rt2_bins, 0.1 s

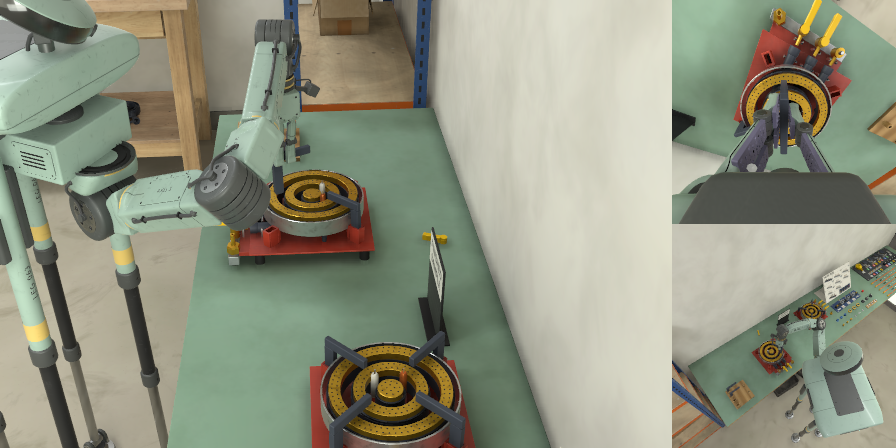R 463 262 217, 0 0 -100, -81 59 0, 10. Base. Camera 1183 -987 1005, -36 75 -56, 90 43 -1

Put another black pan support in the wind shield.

0 128 120 123 128 127 144 255 128 128 128
